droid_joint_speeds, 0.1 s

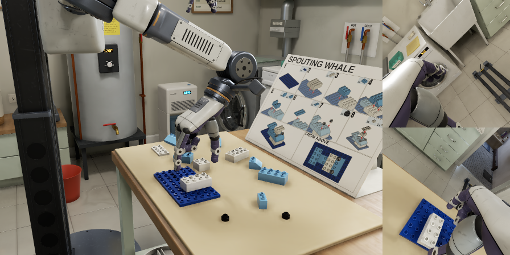R joints 73 86 -102 91 -96 98 -6, 291 -593 82, 0 -1 -100, -98 -21 0, 52, tips 15 1 125, 15 93 126, 6 44 74, -10 40 66, -22 39 59. L joints 82 53 -52 109 66 -97 46, 560 255 400, 0 0 -100, -100 0 0, 96, tips 15 12 123, 21 -106 124, 4 -106 125, -13 -107 122, -28 -104 102. Torso joints 786. Base. Camera 93 -1267 390, 25 92 -31, 96 -27 0

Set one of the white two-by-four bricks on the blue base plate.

[-0.12, -0.09, -0.05, -0.09, 0.01, -0.17, 0.01, 0.46, 0.000, 0.000, 0.000, 0.000, 0.000, 0.000, 0.000, 0.000, 0.000, 0.000, 0.000, 0.000, 0.000, 0.000, 0.000, 0.00, 0.00, 0.00, 0.00, 0.00, 0.00, 0.00, 0.00, 0.000, 0.000, 0.000, 0.000, 0.000, 0.000, 0.000, 0.000, 0.000, 0.000, 0.000, 0.000, 0.000, 0.000, 0.000, 0.000, 0.000, 0.000, 0.00]
